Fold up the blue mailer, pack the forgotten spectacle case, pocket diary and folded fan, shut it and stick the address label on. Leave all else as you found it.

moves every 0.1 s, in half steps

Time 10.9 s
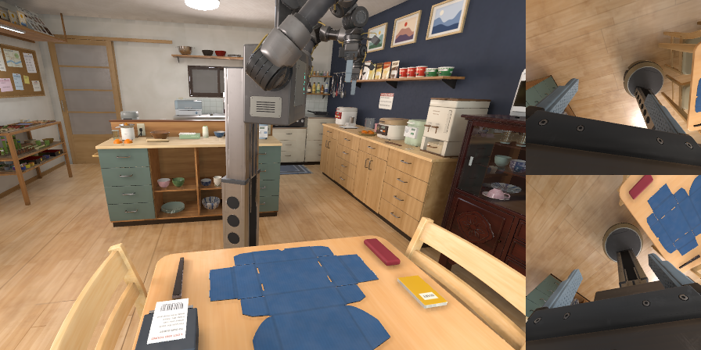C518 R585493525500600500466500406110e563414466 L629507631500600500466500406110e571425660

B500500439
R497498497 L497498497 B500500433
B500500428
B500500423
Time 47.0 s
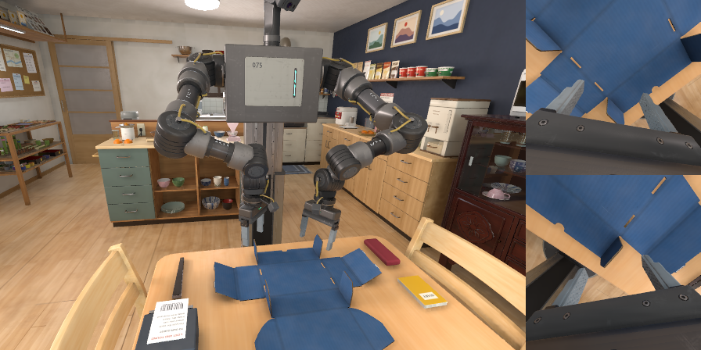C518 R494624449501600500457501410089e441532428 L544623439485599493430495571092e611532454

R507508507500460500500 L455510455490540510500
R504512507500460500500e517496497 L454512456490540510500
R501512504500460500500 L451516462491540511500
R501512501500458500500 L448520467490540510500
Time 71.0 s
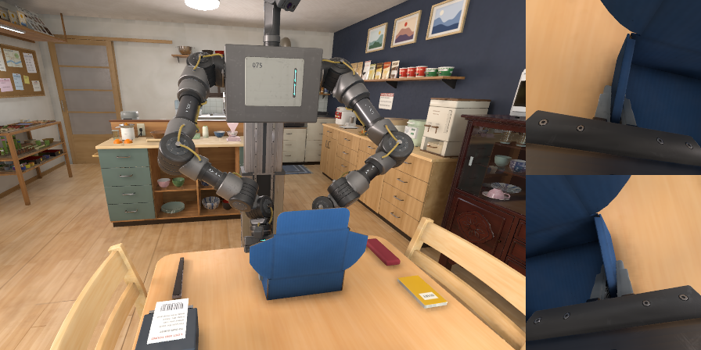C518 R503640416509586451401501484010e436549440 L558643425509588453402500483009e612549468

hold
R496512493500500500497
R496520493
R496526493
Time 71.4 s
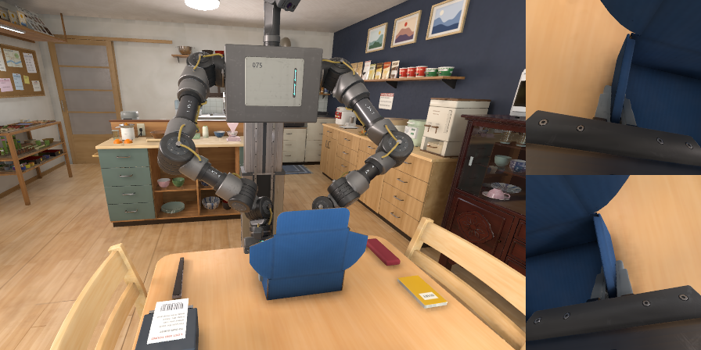C518 R503641416509586450401501483010e437549440 L558643425509588453402500483009e612549468

R496528493501502501500
R496526496
R496528496
R496532496
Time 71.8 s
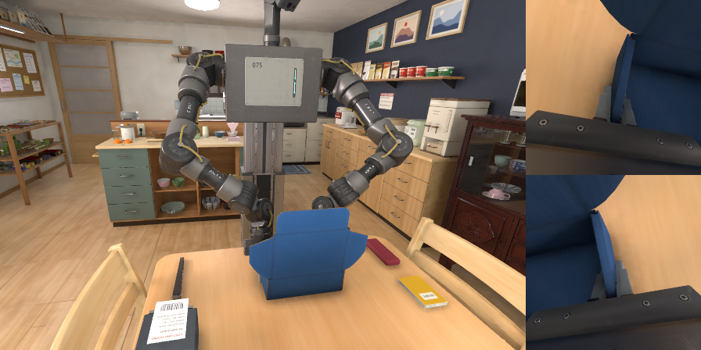C518 R503642415509587451401501484010e437549441 L558643425509588453402500483009e612549468

R496534496
R496534496
R497534494
R497534494497500500504
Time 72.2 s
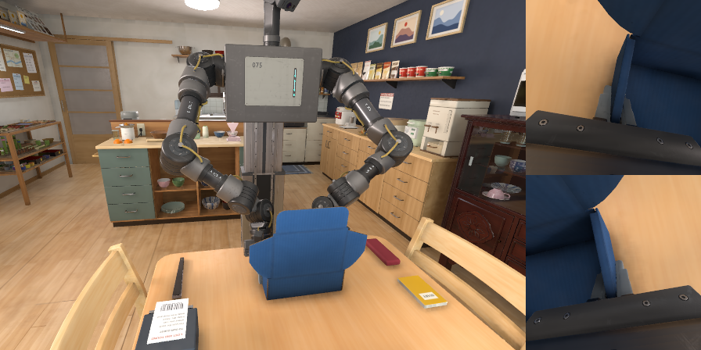C518 R503643416508587452401500484010e438550441 L558643425509588452402500483009e612549468

R497536494
hold
R496534493
hold
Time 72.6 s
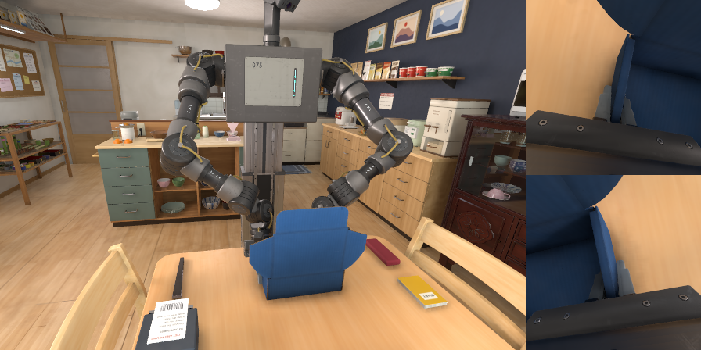C518 R503644416509588453401501483014e438550441 L558643426509588452402500483009e612549468

hold
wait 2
R496512490492502500514e507496496
R494494491e499492493
R497486494
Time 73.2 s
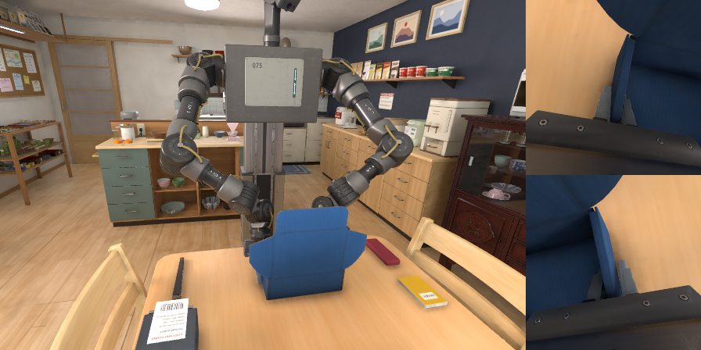C518 R503643416508588453401500484026e438550441 L558643426509587452402500483009e612549468

R499478501
R497452525496500499500
R494420545500500500500e458504511
R486402548510498496500e446512522
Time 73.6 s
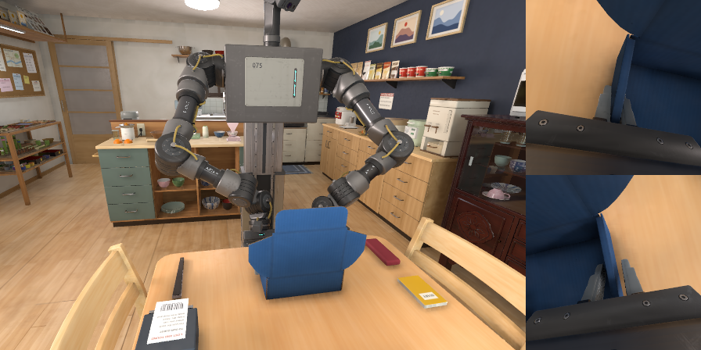C518 R502634420508587451401500484028e433550441 L558643425508587452401500484009e612548468

R477404534518496490484e443512522
R452430494530494487500
R434458456535494485500
R424478426538494485500
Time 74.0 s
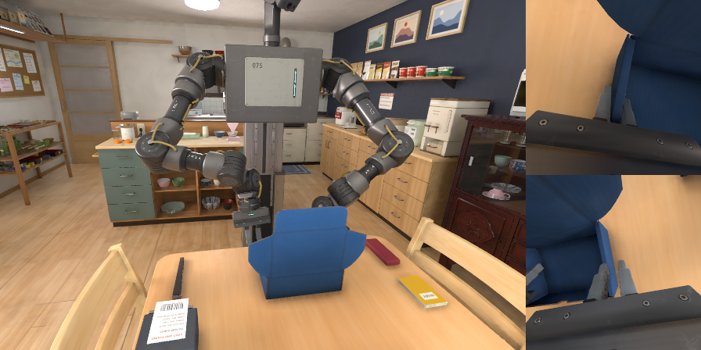C518 R495620421517593466402511481012e419548443 L558643425508587452401500484009e612549468

R427486418540492483500
R442486408540492483500
R461482401540492483500
R486478395535494485500
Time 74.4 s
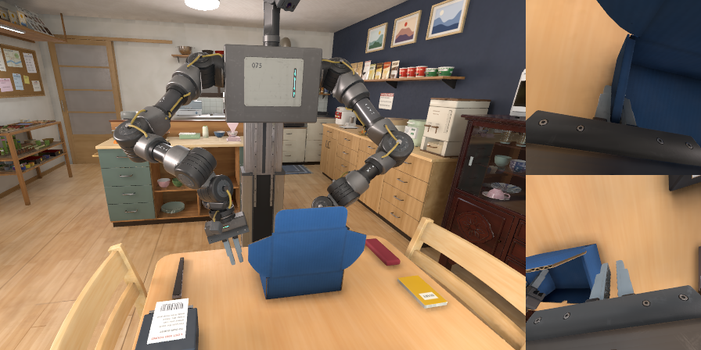C518 R483617404528596492405526481012e412537438 L558643425508587452401500484009e612548468

R512476401530496487500
R555480431517498492500
R585486466
R569494493
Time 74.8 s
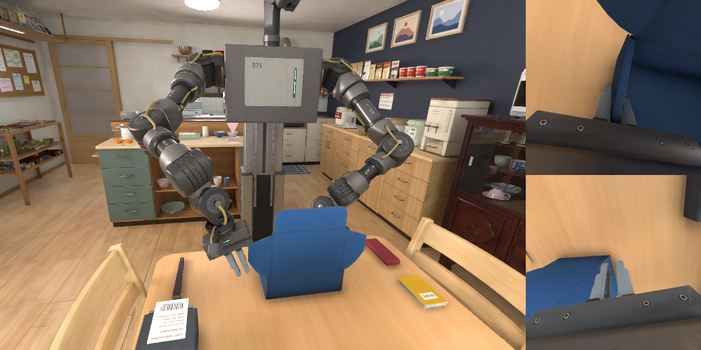C518 R491613390535594506408535483012e428531429 L558643425508587452401500484009e612548468

R531498497
hold
R497502497500500500500
hold
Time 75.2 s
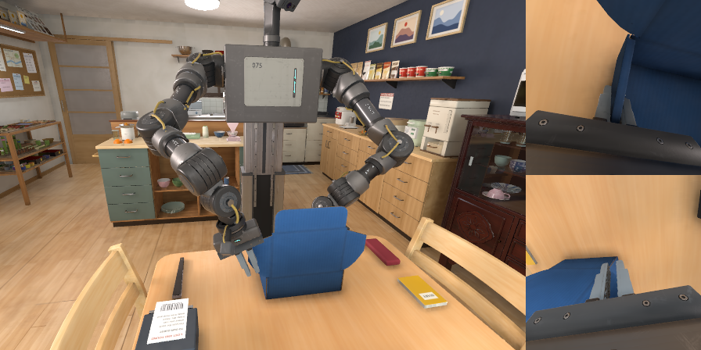C518 R495613390534594506408535483012e432531428 L558643425508587452401501484009e612548468

hold
R497500523
R490502541500502500500e452510517
R483502551497504500500e440518522
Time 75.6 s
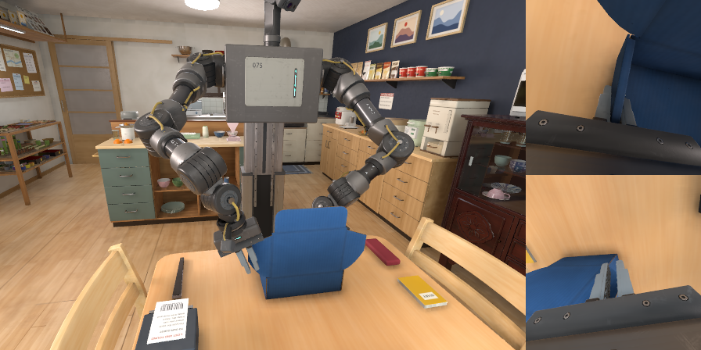C518 R494613393534594505408534484012e428532430 L558643425508587452401500484009e612548468

R486502545493504499500
R493502544487502499500
R501502544483502497500
R512502550477504497500
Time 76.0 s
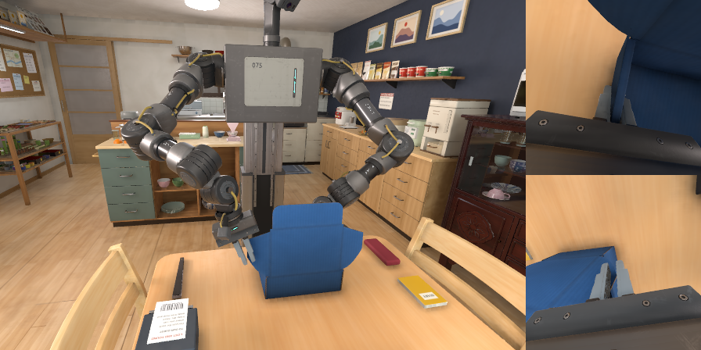C518 R493613402535594497407534483011e418536435 L558643425508587452401500484009e612548468

R525502554472504497500
R542502554469504500500
R558500547466506503500
R565500534465508504500
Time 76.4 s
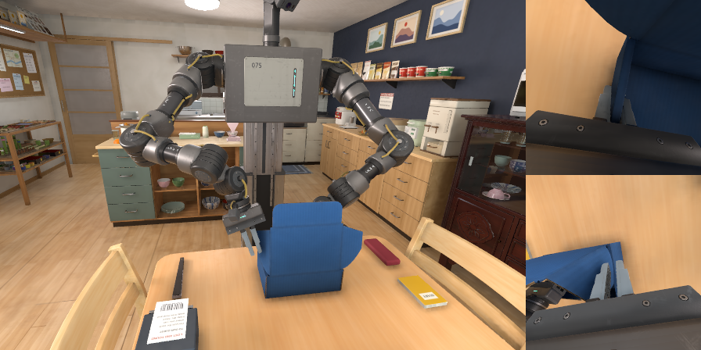C518 R498613412534591477407530480011e414543441 L558643425508587452401500484009e613548467

R568500523467506507500
R571502506472506508500e565526500
R576500489477504506500e572514490
R568502469483502503500
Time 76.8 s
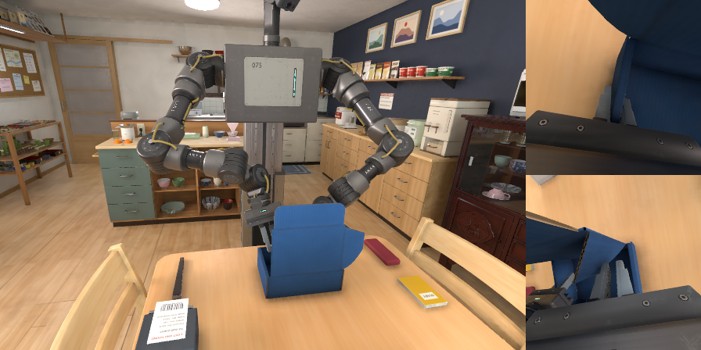C518 R511613414529586458405522479011e425549442 L558643425508587452401500484009e613548468

R554500455490500501500
R536500456
R520500466
R509500480
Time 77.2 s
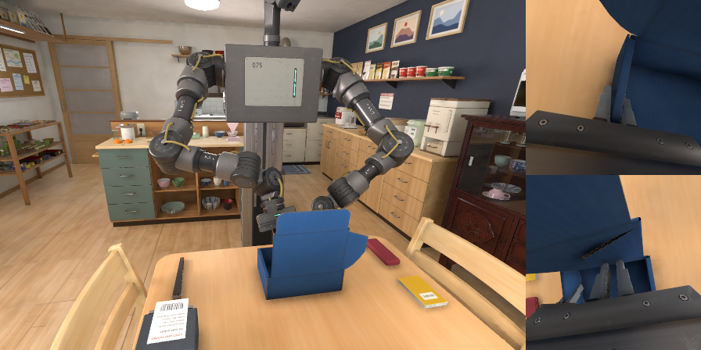C518 R519613406528585455404520478012e433548440 L558643425508587452401500483009e612549468

hold
hold
hold
R487504541497502508500
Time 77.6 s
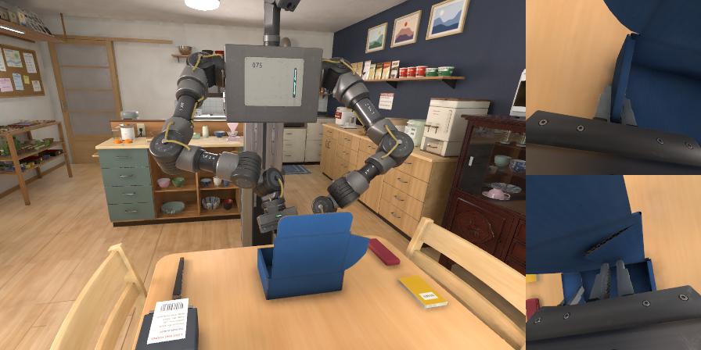C518 R520613405528585455404520478012e434548440 L558643425508587452401500483009e612549468

R474508582497506517524e513538533 L499506499496500499519
R458514606497506523500e520560557 L499500499
R447518594496506524500e517580585 L499496499
R430534577496506521500e484578595 L499492501
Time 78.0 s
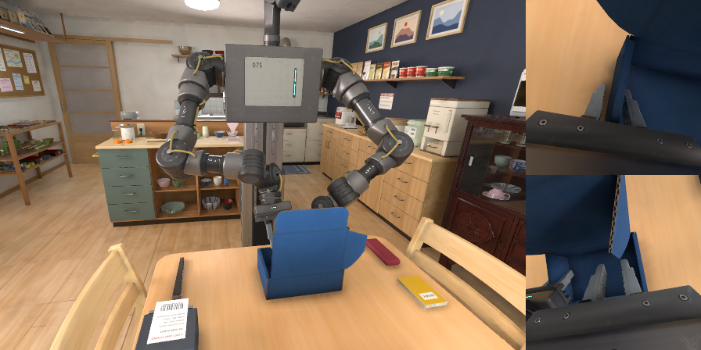C518 R513614422516586452402508481033e435558449 L558643425509587452401501483028e612548468

R423546559499504516500e453542561 L496484507
R440558525499504510500e448482487 L494464520
R470564493e473444436 L491444531499500501500
R490570470 L496432538501500501500
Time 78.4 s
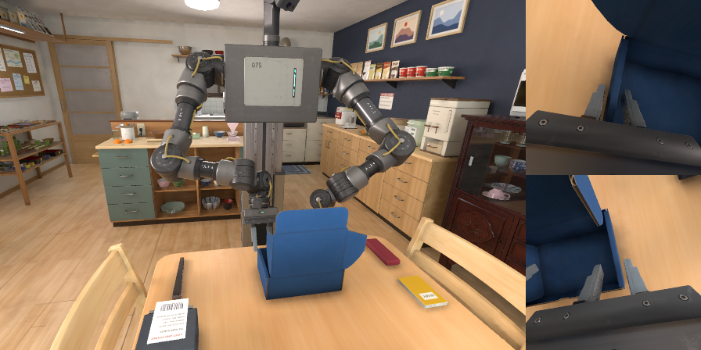C518 R502625428508586450401500484036e428558451 L557636429509587451401501483028e615548469

R502582459 L501422541508502509500e537514545
R506588455 L515414535515504516484e542510548
R504572459 L547430510523504523500
R504548473501498499464 L576458481528506526500
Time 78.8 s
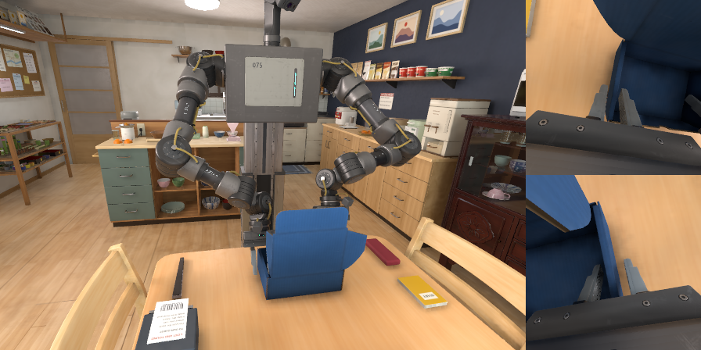C518 R502640420508586450401500484036e434551443 L560621435500591458401493485013e624548477

R504526487 L595478457532506527500
R503514497 L598486445532508530500
R499510499 L588486433532506530500
L571482418531506528500
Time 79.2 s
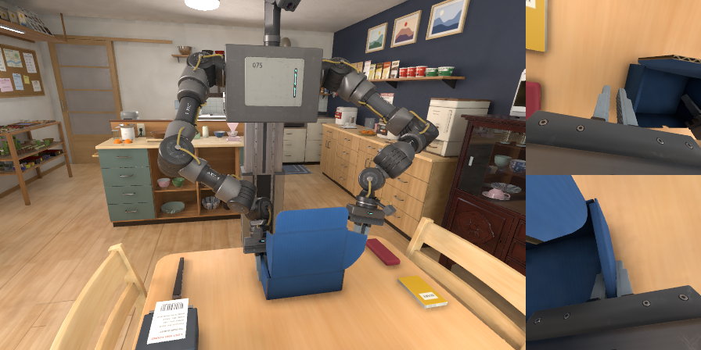C518 R503643419509587451401500483009e435551442 L578618425481596478403478487012e637536479

L546476404528506526500
L522476400524504521500
L472480415514502514500
L434486439
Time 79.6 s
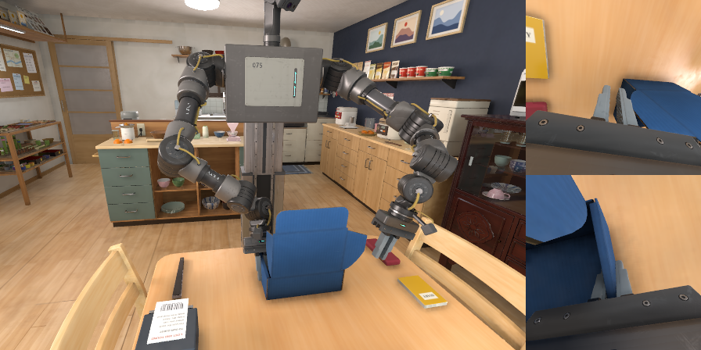C518 R503643419509587451401500483009e435551442 L582614407466594494407466485012e629530465

L438494469
L470496487
hold
L501502499
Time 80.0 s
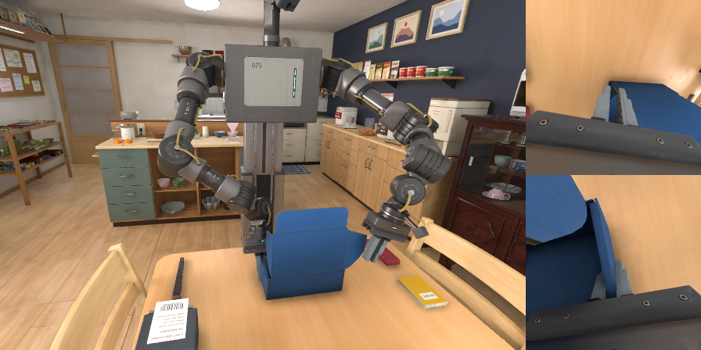C518 R503643419509587451401500483009e435551442 L574612404466594494407466485012e622530460

hold
hold
L496500518
L494500537500498500500
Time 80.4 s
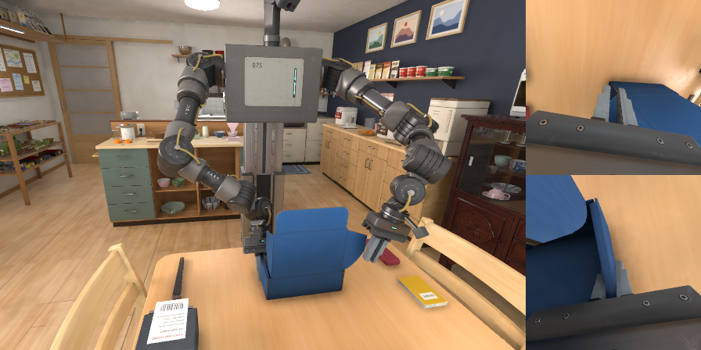C518 R503643419509587451401500483009e435551442 L574613404466594494407466485012e623531460

L498502547496498499500
L498502544493498499500e541508541
L494502542487498499500
L484502544483496497500
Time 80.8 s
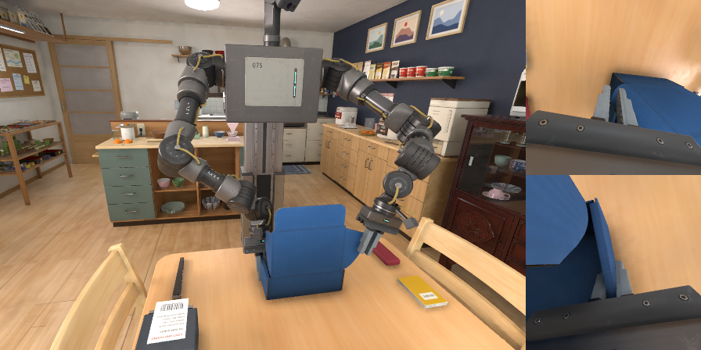C518 R503643419509587451401500483009e435551442 L573613413467594489407466485012e630533468

L470502544477496494500
L459500541473496493500
L442502532470496490500
L432502525469494486500
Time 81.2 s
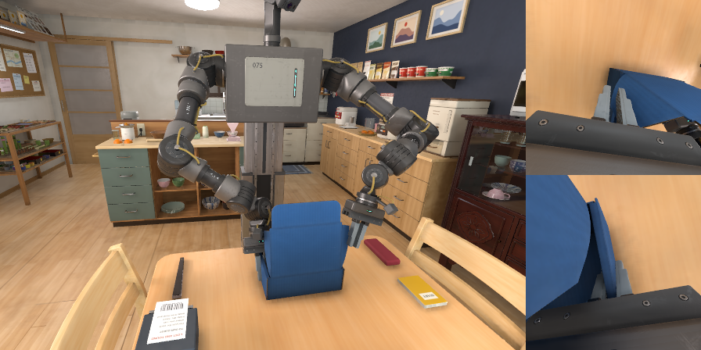C518 R503643419509587451402501483009e435551442 L567613421473592472406469488011e635538477

L425500512469494483500
L428500498470494481500
L432502480476494484500
L434502464479496487500e435528469
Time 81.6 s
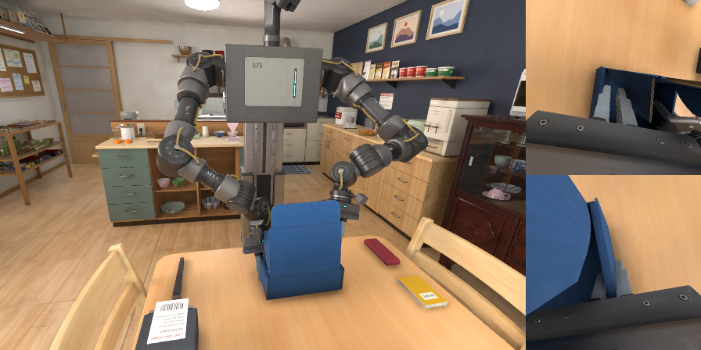C518 R502643419509587451401501483009e435551442 L554613422485587454403477489011e626546477

L448502447486498491500e445512464
L462500439490500496500e456500464
L479500448
L490500462
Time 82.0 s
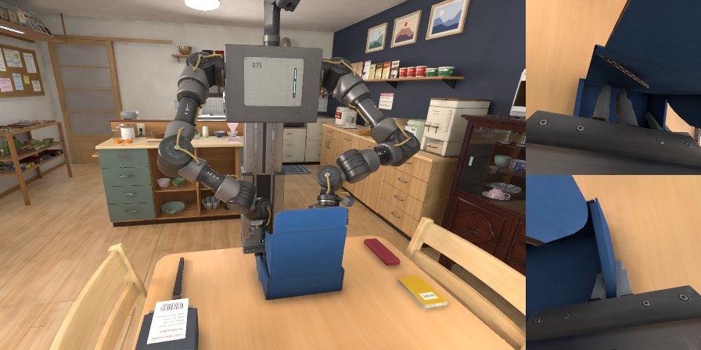C518 R502643418509587451401500483009e435552443 L546613412489584448403480489012e617548470

L499500479
L500500489
hold
hold
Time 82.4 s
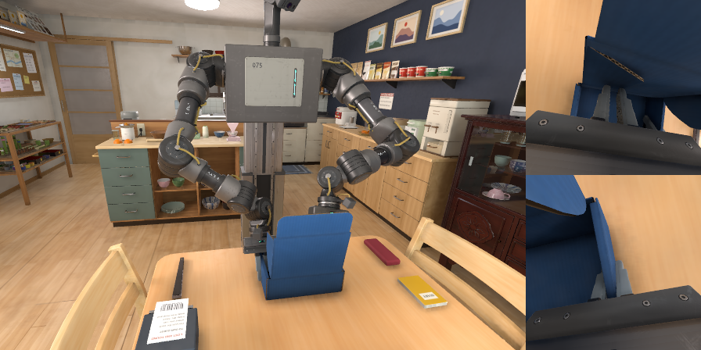C518 R502643418508587451401500484009e435552443 L546613409489584447403480489012e617547469

hold
L500504542
L501506583e524516538
L511508613e539516554
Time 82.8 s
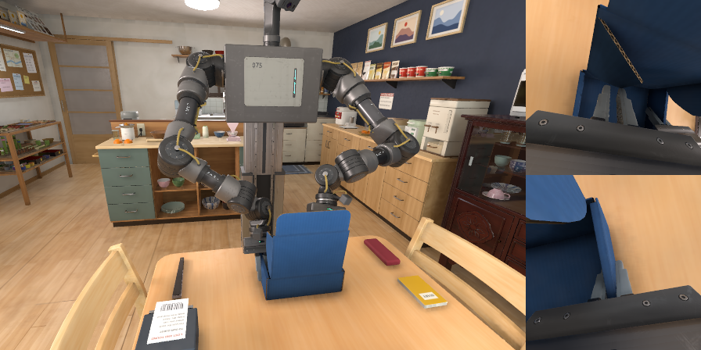C518 R502643418508587451401500483009e435552443 L546613419489584447403480489012e619549473

R500508500497500500519 L529504606e553504557
R500504500 L558506589504500499500e565492557
R500498500 L582506565508500497500e570476551
R500492503 L603506539516498496500e566462536
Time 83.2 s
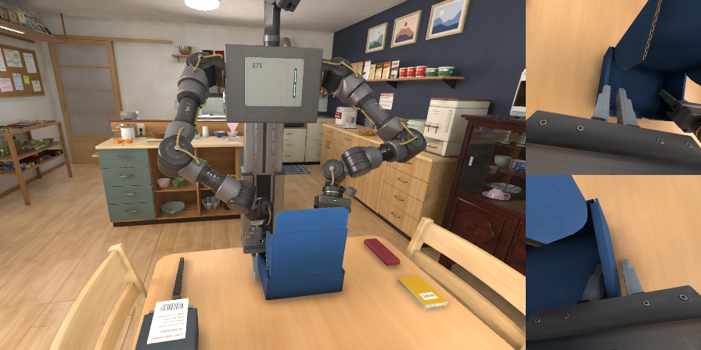C518 R502642418508587451401500483028e435552443 L558614435490586450402482489012e630548483

R499484510 L610508518518498496540e562450523
R496452530 L615508493520498494540
R490422547500500500500e459510518 L612512479521500493540
R483408551 L602510467521500493540
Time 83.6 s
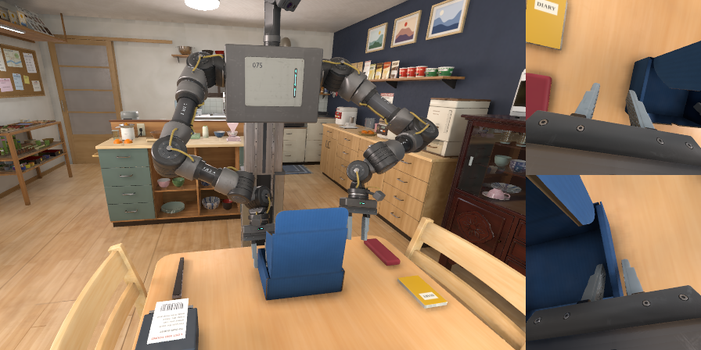C518 R501632425509587451401500483028e430552444 L580616434493592462402487486052e641538487

R471412545500500500518 L594510461520498494540
R462434530501500501500e461558575 L575510462516498496540
R455458511504500501500e473542561 L557508469511498497530
R453478498507500501500e484526541 L543506475508500497500
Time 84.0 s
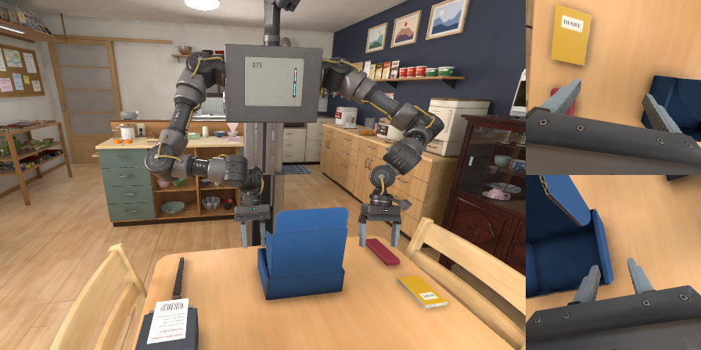C518 R494620430509588453401501483046e423561456 L593618427496596471402491484103e644533484

R455488497508500503500e490518530 L538506476508500497500
R462488498510500501500e490476470 L538504476508500497500
R441490494513500504500e469424418 L550506468510500496500
R408494487521500507500e433392406 L572510457516500496500
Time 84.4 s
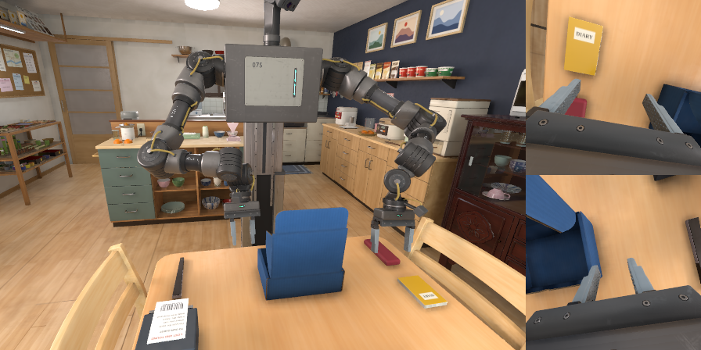C518 R485618429508591459402501482046e419556452 L602619422498597477402494484103e643530482

R378504485530500507500e403390439 L589520445520498494500
R374506487534500506500e394412478 L592528445521498493500
R374508489534498506500e400434504 L577550455516500493500
R378508491533498504500e412448519 L555574468509500494500
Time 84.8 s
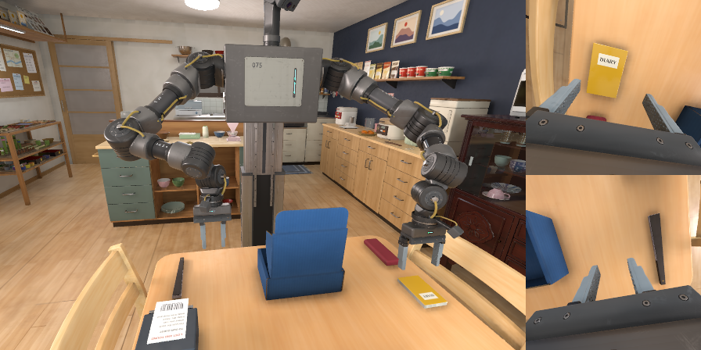C518 R461619427504598479402500482046e400539446 L618626412501599489402499483103e637529472

R380516490531498506500 L534578483
R385524490531500506500 L516546493
R400548492527500504500 L506516497
R426576494517500503500
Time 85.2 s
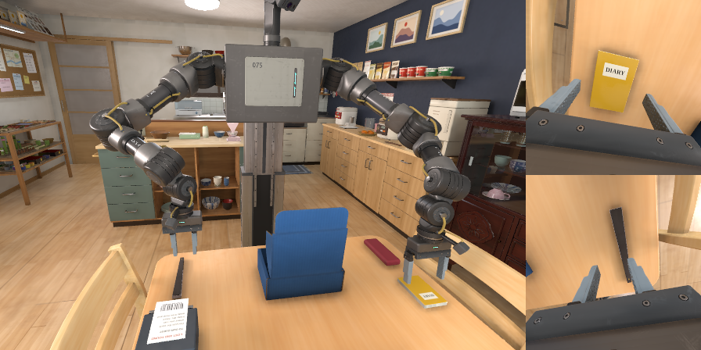C518 R440626425501600498402501481046e389533450 L621634410502599490402500482103e631533469

R456578498508500503500
R482548498
R496514499500500500500
hold
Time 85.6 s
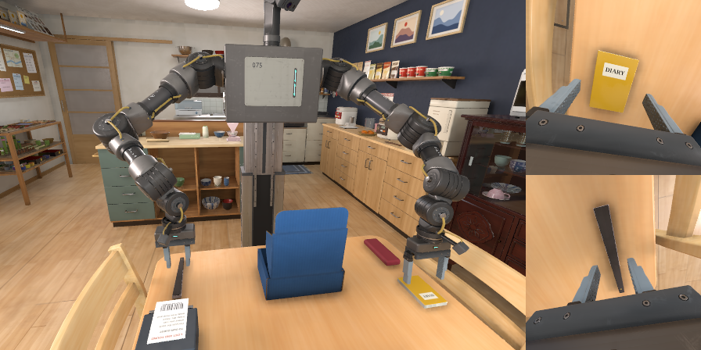C518 R436634424501600500402501481046e389537452 L621634410502599490402500482103e631533469

hold
hold
hold
L499500501
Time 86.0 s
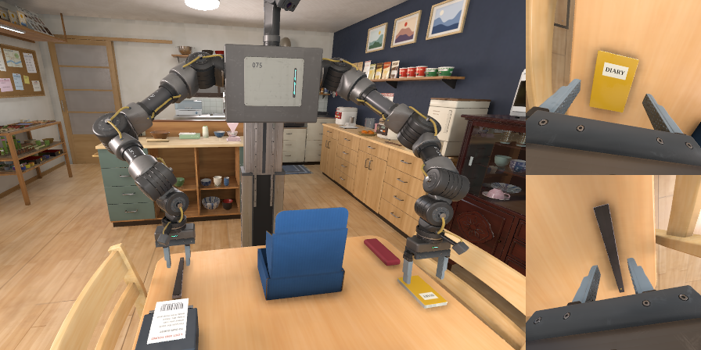C518 R436634425501600500402501481046e389537452 L621634410502599490402501482103e631533469

hold
hold
hold
L501532501
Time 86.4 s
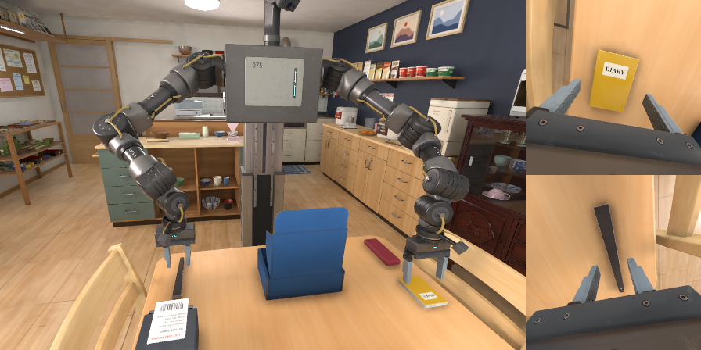C518 R436634425501600500402501481046e389537452 L621634410502599490402500482103e631533469

L501562501
L501562501
L500536497
hold
